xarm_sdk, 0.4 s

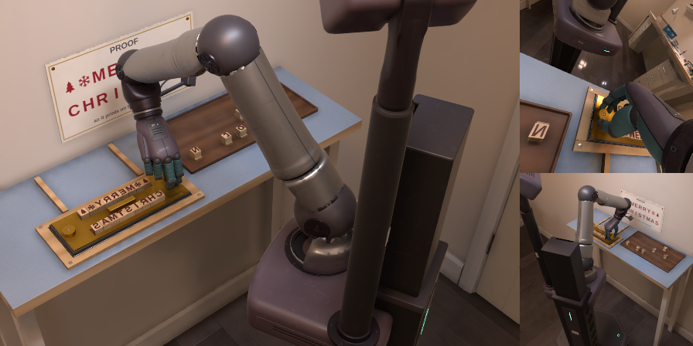R 420 -39 33, 0 0 -100, -78 63 0, 17, tips 14 30 124, 24 62 126, 6 62 125, -10 40 64, -21 39 58. Base. Camera -205 874 1013, 31 -68 -66, -90 -43 2
arm.set_servo_cartesian([420.0, -39.0, 33.2, -180.0, -0.2, -129.2])
arm.set_gripper_position(148)
arm.move_thumb(14.5, 30.2, 124.0)
arm.move_index(23.8, 62.2, 125.7)
arm.move_middle(6.0, 61.8, 125.3)
arm.move_ring(-9.7, 40.3, 64.0)
arm.move_little(-21.4, 39.3, 57.6)
base.move(0.0, 0.0, 0.0)

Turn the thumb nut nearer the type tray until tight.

arm.set_servo_cartesian([419.5, -38.7, 32.7, -180.2, 0.1, -153.2])
arm.set_gripper_position(4)
arm.move_thumb(19.0, 65.4, 107.3)
arm.move_index(20.7, 41.1, 117.7)
arm.move_middle(5.2, 44.3, 116.4)
arm.move_ring(-9.7, 40.3, 61.0)
arm.move_little(-20.4, 40.3, 54.6)
base.move(0.0, 0.1, 0.0)
